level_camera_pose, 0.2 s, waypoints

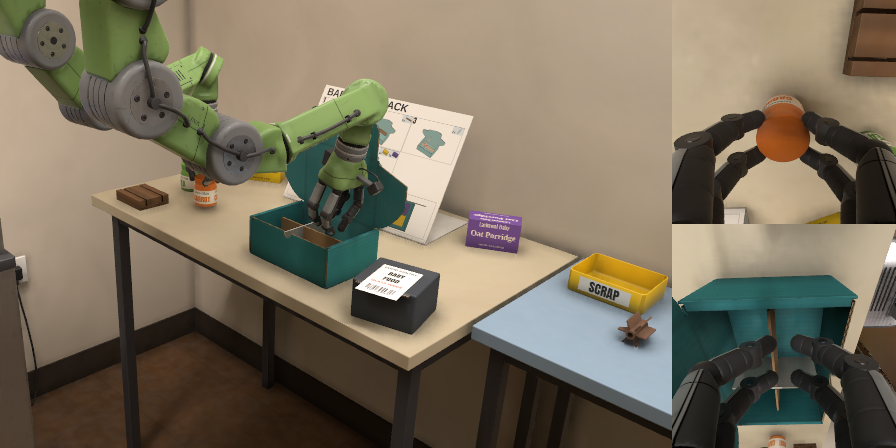R 18 522 1304, -18 97 17, -69 0 -73, 11, tips 18 -14 146, 18 14 146, -18 14 147, -18 -13 146. L -277 550 1625, 0 100 0, -73 0 68, 31, tips 19 23 146, 18 -25 147, -18 -24 146, -18 23 147. Base. Camera 1427, 2 37 93, 100 -5 0
R504630576482597517431500427011t500500500i500500500m500500500r500500500 L431637656500600500427500568031t500500500i500500500m500500500r500500500 B500500500

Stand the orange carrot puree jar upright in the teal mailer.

R504630576482597517430500428011t500501500i500499500r500501500 L441627641500600500426500567016t500493498i500512496m500510497r500489497 B501500500
